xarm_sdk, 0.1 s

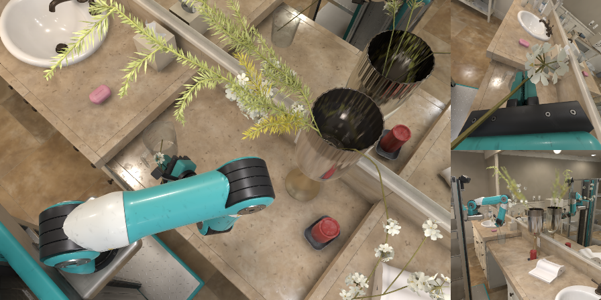R 499 -23 332, 8 95 -30, 79 12 60, 3. Camera 342 -399 1269, 29 26 -92, 66 -75 0
arm.set_servo_cartesian([498.9, -22.8, 332.1, 116.5, -47.6, 154.9])
arm.set_gripper_position(24)

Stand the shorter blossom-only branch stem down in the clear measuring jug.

arm.set_servo_cartesian([501.7, -15.2, 311.3, 118.1, -46.4, 154.8])
arm.set_gripper_position(38)
